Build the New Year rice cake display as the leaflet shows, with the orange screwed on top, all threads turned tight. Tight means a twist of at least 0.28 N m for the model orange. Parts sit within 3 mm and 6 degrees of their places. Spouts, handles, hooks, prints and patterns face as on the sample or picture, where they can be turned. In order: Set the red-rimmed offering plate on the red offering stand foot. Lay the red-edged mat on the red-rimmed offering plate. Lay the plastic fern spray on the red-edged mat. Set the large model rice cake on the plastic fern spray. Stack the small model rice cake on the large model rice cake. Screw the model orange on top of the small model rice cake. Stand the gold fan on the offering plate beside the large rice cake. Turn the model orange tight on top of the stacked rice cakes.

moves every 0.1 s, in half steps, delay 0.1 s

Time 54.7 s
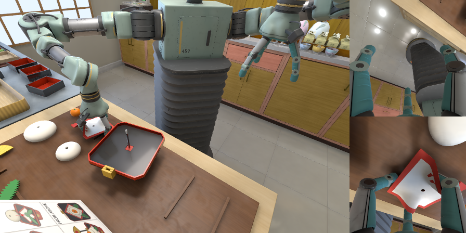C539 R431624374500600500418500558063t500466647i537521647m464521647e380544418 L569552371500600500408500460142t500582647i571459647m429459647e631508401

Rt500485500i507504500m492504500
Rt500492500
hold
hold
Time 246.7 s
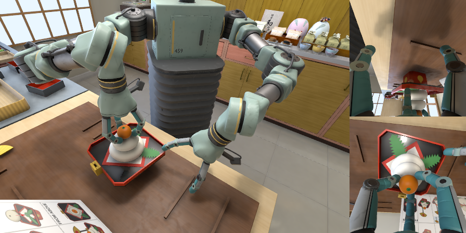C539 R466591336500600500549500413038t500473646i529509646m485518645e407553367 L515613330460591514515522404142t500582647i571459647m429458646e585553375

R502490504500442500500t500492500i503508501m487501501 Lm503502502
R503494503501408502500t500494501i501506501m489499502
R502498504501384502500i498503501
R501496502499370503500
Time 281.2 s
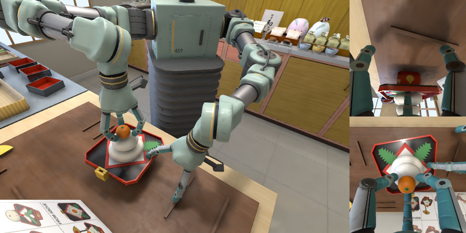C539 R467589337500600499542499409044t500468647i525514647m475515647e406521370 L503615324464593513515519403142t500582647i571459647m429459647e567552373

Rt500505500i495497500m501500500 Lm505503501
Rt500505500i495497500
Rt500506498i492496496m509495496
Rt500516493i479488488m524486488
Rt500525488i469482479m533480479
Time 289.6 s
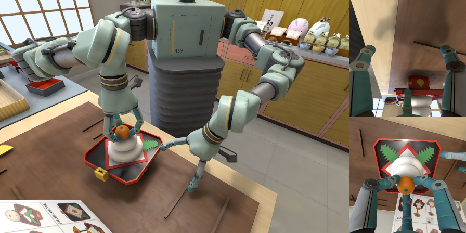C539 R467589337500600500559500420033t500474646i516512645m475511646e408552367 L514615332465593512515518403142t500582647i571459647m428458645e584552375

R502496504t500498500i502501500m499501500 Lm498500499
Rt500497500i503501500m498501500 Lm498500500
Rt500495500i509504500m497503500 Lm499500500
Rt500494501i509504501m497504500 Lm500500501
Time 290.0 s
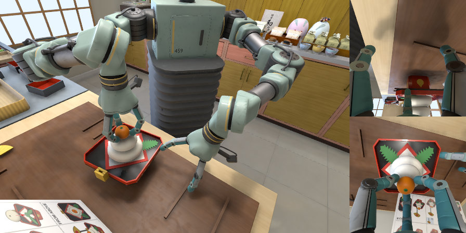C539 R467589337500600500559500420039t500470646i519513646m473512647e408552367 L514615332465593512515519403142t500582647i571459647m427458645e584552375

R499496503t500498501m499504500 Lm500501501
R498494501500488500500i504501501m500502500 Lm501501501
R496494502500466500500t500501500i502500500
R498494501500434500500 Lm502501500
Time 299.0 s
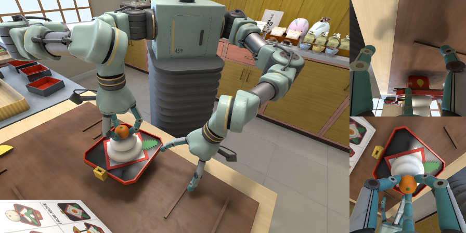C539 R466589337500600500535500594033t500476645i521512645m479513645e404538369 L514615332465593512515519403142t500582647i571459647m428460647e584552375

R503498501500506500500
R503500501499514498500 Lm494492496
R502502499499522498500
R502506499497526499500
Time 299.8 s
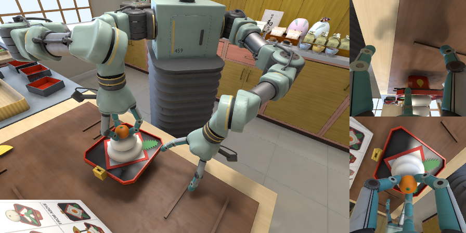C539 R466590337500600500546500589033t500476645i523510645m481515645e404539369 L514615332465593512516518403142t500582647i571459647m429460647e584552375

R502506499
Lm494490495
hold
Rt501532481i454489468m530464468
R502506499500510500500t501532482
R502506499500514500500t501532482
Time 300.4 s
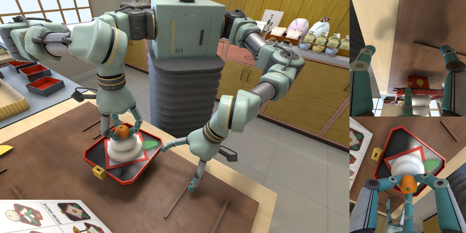C539 R466590337500600500547500588033t500476645i523511645m481514645e404539369 L514615332465593512516519403142t500582647i571459647m429460647e584552375

R502508499500518500500t501532481m530463468 Lm494489495
R502508499500518500500t501532481
Rt501532482i453490468 Lm493489494
Rt501532482 Lm493488494
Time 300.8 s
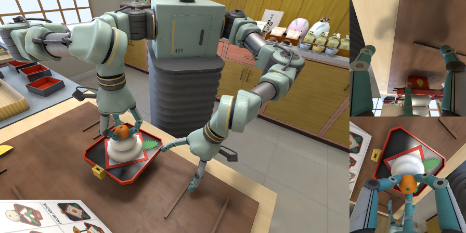C539 R466590337500600500551500586033t500476645i523510645m481515645e404540369 L514615332465593512516519403142t500582647i571459647m430460647e584552375

Rt501532482i453491468m529462468
Rt502532481
R503508497497508499500t502532481
Rt502532481m529461467 Lm492487494
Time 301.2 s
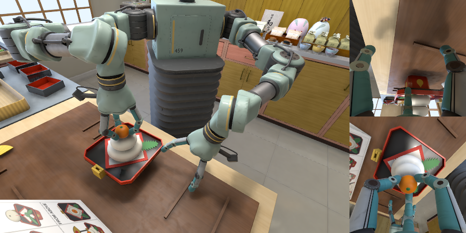C539 R466590338500600500552500585033t500476645i523510645m481515645e404540369 L514615332465593512516519403142t500582647i571459647m430461647e584552375

Rt502532481i452492467
Rt502532481
Rt502532481m528461467 Lm492486493
Rt502532481 Lm491486493
R503506497500502500500t502532481m528460467 L495498509
R503504497500490500500t502532481i452493467 L497498508
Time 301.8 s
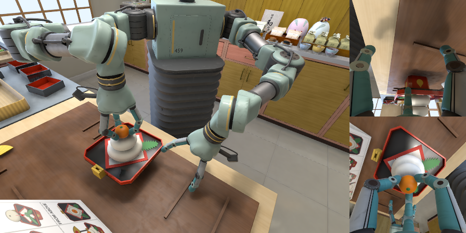C539 R466590337500600500553500585033t500476645i523511645m481515645e404540369 L514615332465593512517519403142t500582647i571459647m430460647e584552375

R504500498500480500500t502532481 L501498506m491485492
R504498498498474501500t502532482 L506498504
R504498498498476501500t502532482 L508498503
R504498498t502532482i454490468 L506496504
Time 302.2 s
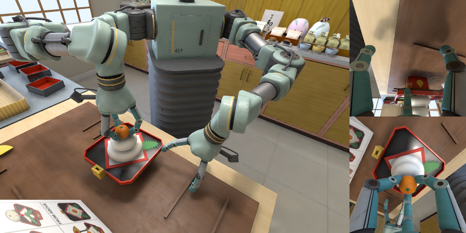C539 R466589337500600500541500591033t500476645i520513645m478513646e404539369 L515615332465593512516519403142t500582647i571459647m429457646e585552375

Rt502532482i456489469
Rt502531482i458488470m533464467 Lm492491494
Rt502531482m534465467
Rt502532482 Lm492492495
Rt502532482i459487471 Lm492493495
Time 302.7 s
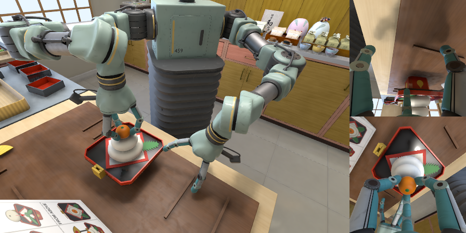C539 R466589337500600500535500594033t500476645i517515645m476511646e404538369 L516615331465593512516519403142t500582647i571459647m428456646e585552375

R504498498500498500500t501532482m535466467 L502496504
R504498498500490500500t501532482i460486471 L505494502m492494495
R502498499500484500500t501532482 L507486501m493494496
R502500499498480501500t501531482m536468467 L506476499
R502500499498480501500t501532481i463484472 L498468501m494494496
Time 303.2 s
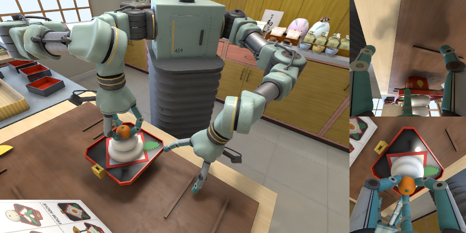C539 R466589337500600500529500596033t500476645i515516644m473509646e404538369 L517615331465593512516518403142t500582647i571459647m427457646e586552375

R502500499498482501500t501532482i465483474m539471468 L487464501
R502500499498488501500t501532482i468482475m541473468 L471470498m493496496
R500498500500494500500t501531481i476478478m546481468 L457480493m501503501
Rt500530482i487474484m553489467 L442494489m505506503
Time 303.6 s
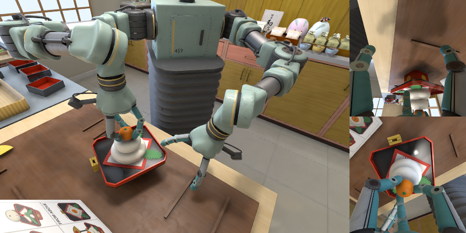C539 R466590337500600499519501598037t500478644i498521639m463496644e404538369 L514610330465593512515519403142t500582647i571459647m423452643e584549375

R500494504i491471486m555492469 L435504488m506506504
Rt500527484i494470487m554494470 L447508491
Rt499522488i500471492m549498477
Rt499525486i497468488m552497473 L491500500
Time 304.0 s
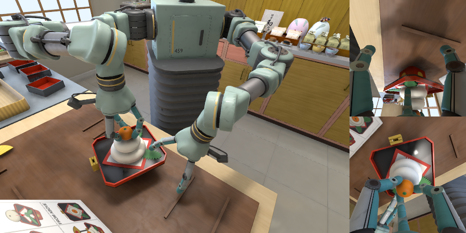C539 R466590337501600499519500598036t500478644i501521641m465499645e403538370 L505611328465593513515519403142t500582647i571459647m428458646e574549373

Rt499529483i490465483m554494468
Rt499532481i483465479m555488462
Rt499532481i478466476m551485463
Rt499532481i474468475m548483464
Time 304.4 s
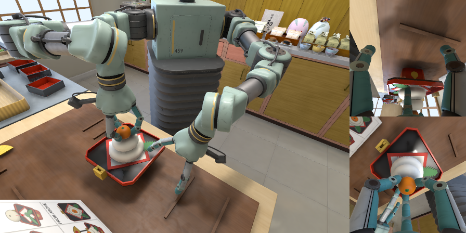C539 R466589337500600500519500598033t500476645i516515644m475510646e404538369 L504611328465593512515519403142t500582647i571459647m429459647e572549373

Rt499533480i470470474m545481465
Rt499533480i466473473m541479466 L501498502
Rt499533480i464475473
Rt499533480i463476473 L501498502
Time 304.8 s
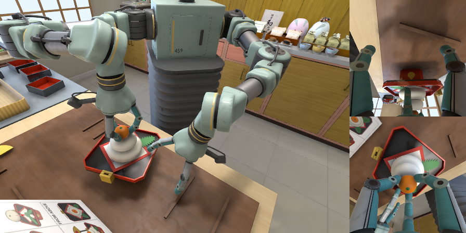C539 R466589337500600500519500598033t500476645i523510645m481514646e404538369 L504611328465593512515518403142t500582647i571459647m429459647e572549373

Rt499533480i463477473m539477466
Rt499533480
Rt499533480
hold
R503500501 L502498508
R503502501 L502500519
R503504501t499533480i463478474m539476466 L501504526
R503506501 L502508528
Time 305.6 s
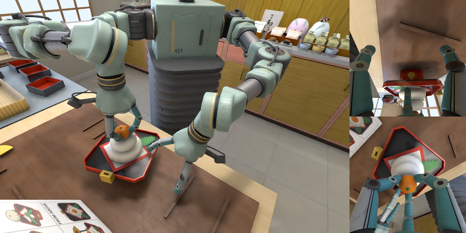C539 R466589337500600500519500598033t500476645i522510645m481514646e404537369 L504611328465593512515518403142t500582647i571459647m429459647e572549373

L501514522
L502516514
L503516505
Rt499533480i463479474m538475466 L503512501
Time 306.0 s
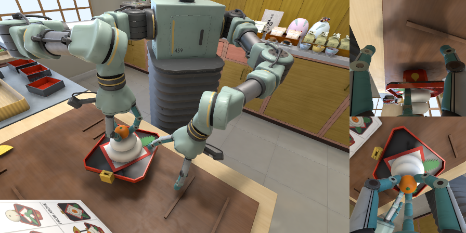C539 R466589337500600500519500598032t500476645i522510645m481514646e404538369 L504613332465593512515518403142t500582647i571459647m429459647e575551373

L503508497
L501504493
L499502489m501501500
L499502487
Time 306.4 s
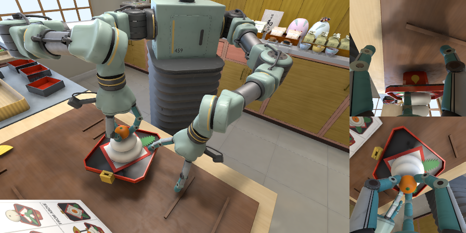C539 R466589337500600500519500598032t500476645i522510645m480514646e404538369 L504615331465593512515519403142t500582647i571459647m428457646e575552374

Rt499533480i463480475m538474465 L499500487m502503501
L499500489m501505501
Lm501506502
Lm501507502
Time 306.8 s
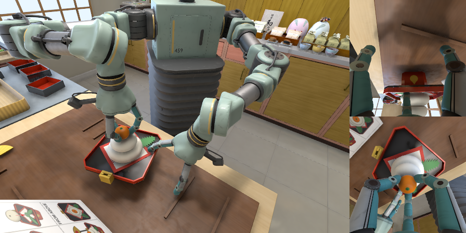C539 R466589337500600499518501598032t500476645i522511645m480513646e404538369 L504615329464593513514519403142t500582647i571459647m429454645e572552373

Lm501508502
Lm501509502
Lm501509502
Lm501510502
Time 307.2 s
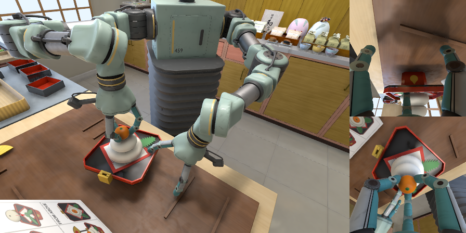C539 R466589336500600499519501598032t500475646i521511645m479513646e404538369 L504615329464593513514519403142t500582647i571459647m429455646e572552373

Rt499533480i464481476 L502500499m501511502
hold
R503506505 Lm501511502
hold
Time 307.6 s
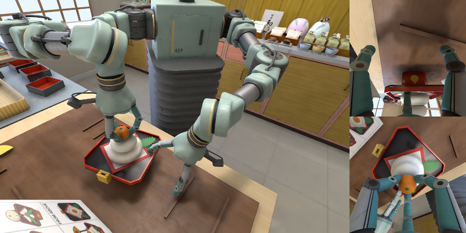C539 R466589336500600499519501598033t500475646i521511645m479512646e404538369 L504615329464592513513519403142t500582647i571459647m429457646e572552373

hold
Lm501510502
hold
Lm502510503
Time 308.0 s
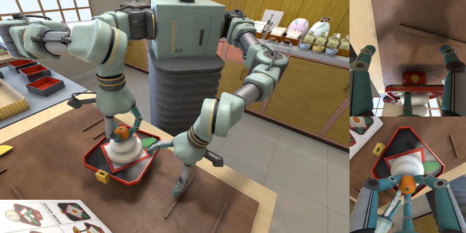C539 R466589336500600499519501598033t500475646i521511644m479512646e404538369 L504615329464592513513519403142t500582647i571459647m429459646e572552373

hold
hold
R503508505t499534479i465480477 L503494501
L503490501
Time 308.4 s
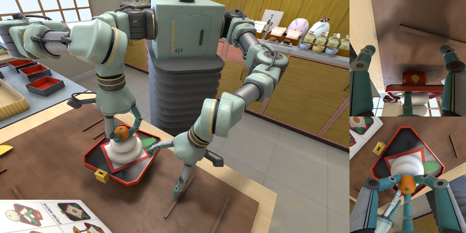C539 R466589336500600499519501598033t500475646i520511644m479512646e404538369 L504615329464592513513519403142t500582647i571459647m429459647e572552373

L500488491
L497492484
L496500482m502505501
L497506488m501504500
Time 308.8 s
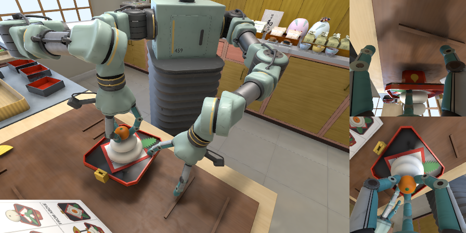C539 R466589336500600499519501598033t500475645i520511644m478512646e404538369 L504614328464593513514519403142t500582647i571459647m429465648e571551373

Rt499534480i466480478 L499510494m501503500
R503508505500498500500 L501512497m501502500
R503510505500494500500 Lm502502501
R503510505500490500500 Lm503502502
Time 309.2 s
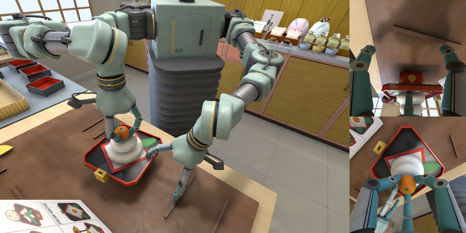C539 R466589336500600499519501598033t500475645i520512644m478512646e404538369 L503615326464592513514519403142t500582647i571459647m427462646e568552373

R503510505502484499500 Lm505502502
R503510505502480499500 Lm505502502
R503510505502478499500 Lm506502502
R503510505500476500500t499534480i468478479m541478465 Lm505502503
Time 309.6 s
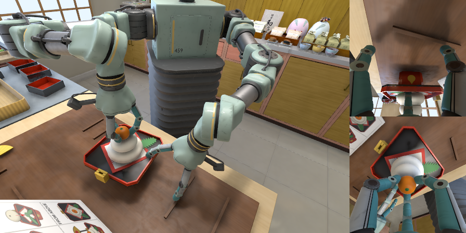C539 R466590336500600499513501599033t500475645i519513644m477511646e404537369 L503615325464592513514519403142t500582647i571459647m427460646e568552373

R503510505500478500500 Lm505503503
R503510505500478500500t499534479i470476479
R503510505502480499500
R503510505502484499500t499534479i471475479m543480464
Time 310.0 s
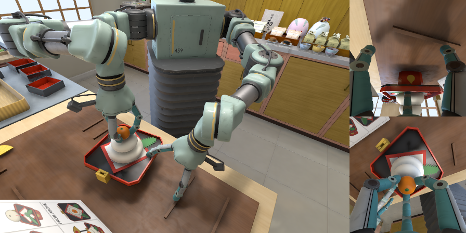C539 R466590336500600499502501600033t500475645i518514644m476509646e404537369 L503615325463592513514519403142t500582647i571459647m428458646e568552373

Rt499534479i471474479 Lm505505503
Rt499534479i472473479m544482464 Lm505506503
Rt499534479
R503510505501496502500t499534479i472472479 Lm504507503
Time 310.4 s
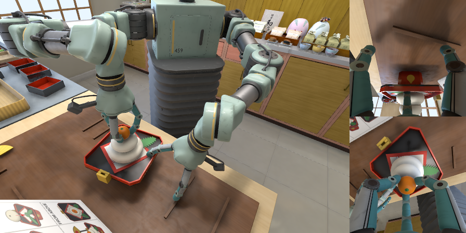C539 R466590336500600499496501600033t500475645i517514644m476509646e404537369 L503615325463592513514519403142t500582647i571459647m429457646e568552373

Rt499534479 Lm504508503
Rt498534479i473472479m544483464
Rt498534479
R503510505502490499500t498534479i473471479 Lm504509502
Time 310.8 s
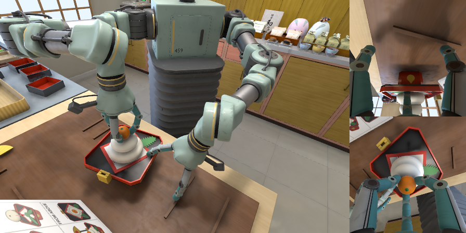C539 R466590336500600499496501600033t500475645i518514644m476509645e404537369 L503615326463592513514519403142t500582647i571459647m429457647e568552373

R501510506502478499500t498534479 L499506503
R501510506502456499500t498535479m544484464 Lm504510502
R501510506502434499500t498535479i473471479
R503510507500412500500t498535479i475470479m546486464 Lm503511503
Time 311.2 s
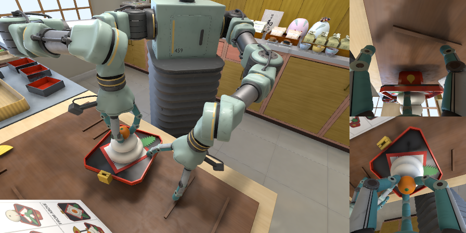C539 R466590336500600499488501599033t500474645i517514644m476508645e404536369 L503615326463592513514519403142t500582647i571459647m430457646e568552373

R503508507500392500500t498535480i477467480
R502508508501374502500t498535479i480465480m549490464
R501508506501362502500t498535479m549491464
R499508507503352501500t498535479i480464479 Lm506508504
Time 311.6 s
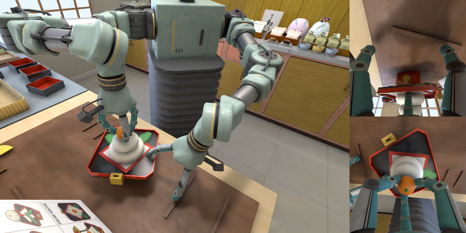C539 R466590336500600499441501581033t500474645i515516644m474505645e404534370 L503615326464592513514519403142t500582647i571459647m427461646e568552373

R501510506503348501500t498535479m549491464 Lm507507504
R498510505503346501500t498535479i479464478m549492464
R501510506501346502500t498535479m549492464 Lm508507504
R499510507503346501500t498535479i478463477 Lm507508504
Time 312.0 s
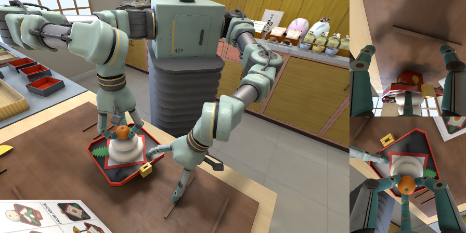C539 R466590336500600499401500515033t500475645i516515644m475506645e404530370 L503615326464592513514519403142t500582647i571459647m428459646e568552373

R500508509503346501500t498534479i478462476m549493464 Lm505512504
R500508509503344503500t497534479i477458474m549495465 L502502499
R501508506503344503500t497531480i477453472m547498466 L502500499m506514504
R504506505503346503500t497528482i478449471m544501468 L504498500m506515504
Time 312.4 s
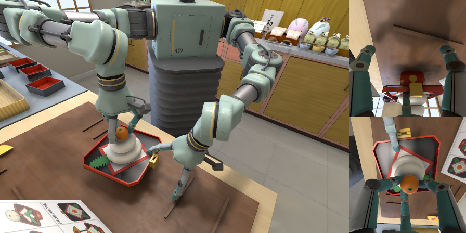C539 R466590337500600498421499438030t500480643i514526644m481502643e404528371 L503615326464592513513519403142t500582647i571459647m429454646e568552373

R504504505505352502500t497525484i481444471m543503469 L506498499m507515504
R503502503504364500500t500520488i471459471m522494484 L505498502m504513503
R503502505504380500500t500514493i479464476m518491486 Lm502509502
R502506508503410501500t500511496i481477480m507490496 Lm500505501
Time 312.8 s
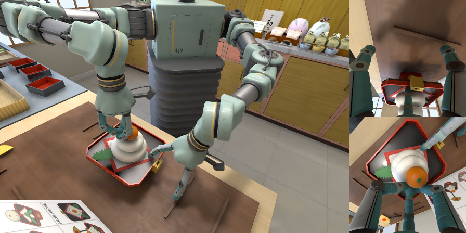C539 R466590336500600498491498400000t500496634i501512638m507502629e404524371 L503615326464592513514519403142t500582647i571459647m433465649e569552373

R503506507501446502500i486483484m499497505 Lm499503500
R504506505501474502500t500515493i484481482m501498505 Lm498502500
Rt500518492i483480481m503498503 Lm498501499
Rt500519491i481479480m505497501 Lm498500499
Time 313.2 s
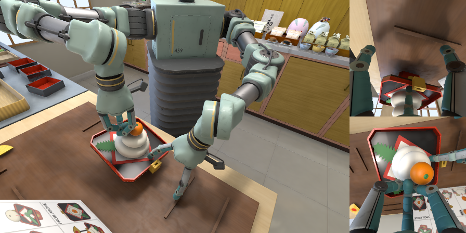C539 R466590337501600499529498404003t500497637i494507636m515492624e404523371 L503615326464593513514519403142t500582647i571459647m432465649e569552373

Rt500519490i482478479m505496499 Lm498499499
R501498502500500500500t500519490i487478484m504497500 L502498504500500500500m497498499
Rt500518490i491482489m503499503 Lm496497498
R502496504t500512496i498487499m495504511 Lm496496498
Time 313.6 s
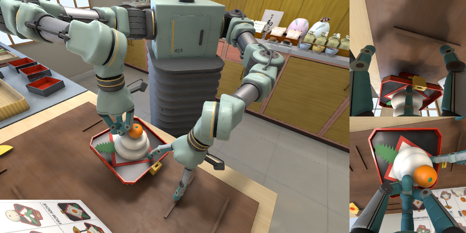C539 R465590336501600499531499405019t500506637i480501628m523486620e404523371 L503615326465593513514519403142t500582647i571459647m431465648e569552373

Rt500490509i524501517m473516525 Lm498496499
Rm473517524 Lm500496500
L503496503m501497500
hold
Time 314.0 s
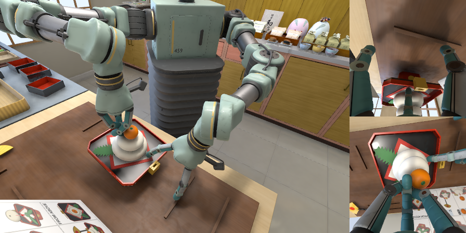C539 R465589336501600498531498405013t500504642i484504637m519487629e404523372 L503615326464593513514519403142t500582647i571459647m427460646e569552373

Ri519498509 Lm501500500
hold
hold
hold
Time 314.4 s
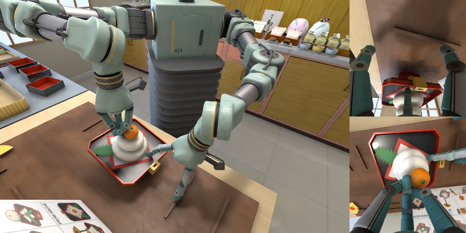C539 R465589336502600498531498405011t500503643i485504638m518488630e404523372 L504615326464593513514519403142t500582647i571459647m429459647e569552373

hold
hold
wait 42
R501508506 L502490504
R500508509 L502482504
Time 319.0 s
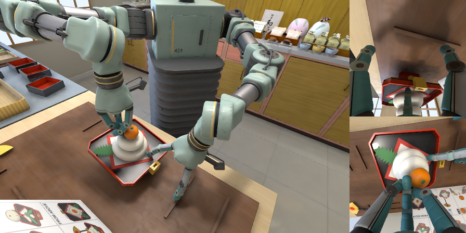C539 R465589336502600498531498405010t500503643i485504638m517488630e404523372 L504615326464593513514519403142t500582647i571459647m429459647e569552373

R496508511 L503470503
R494508511 L503464503
R492506512 L505462502
R491506513 L507464501
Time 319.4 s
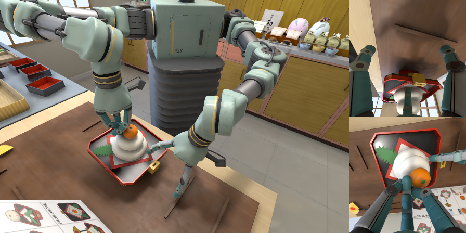C539 R464589337502600498531498405009t500502644i486505638m517488631e403523372 L504611326465593512514519403142t500582647i571459647m429459647e569549373

R491506513t500494503 L509470500
R491504513 L509474500
R491504513t500515489i493484489m501501499
R491502513t500510493i499487495m496505504
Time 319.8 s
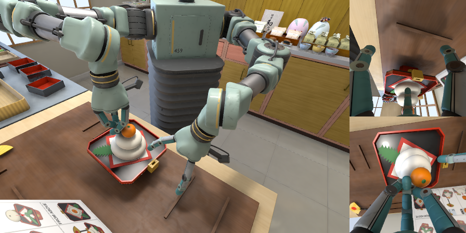C539 R462589338502600498531498405006t500500645i487505639m516489632e401523374 L505606325464593513514519403142t500582647i571459647m429459647e570546373

R490502511t500495502i517497508m480514515
R490500511m479514517
R490498511
R492496510i512497505
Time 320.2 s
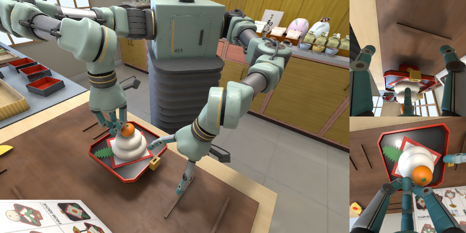C539 R460590339501600499531498405003t500495647i494506643m512492634e399524375 L505606325464593513514519403142t500582647i571459647m429459647e571546373

R492496510
R492498510
R492498510
R492498510
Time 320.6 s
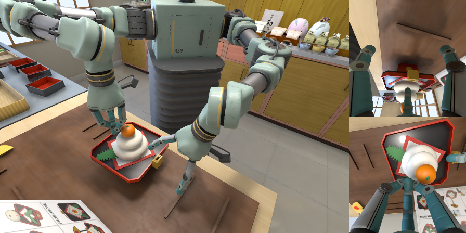C539 R459590340501600499531499405002t500493648i500507647m512495636e398524377 L505606325464593513514519403142t500582647i571459647m429459647e571546373

R493496508t500504498i502495499m486507510
R493496508i500494499m486506510
Ri499494498
Rt500505498m487506509
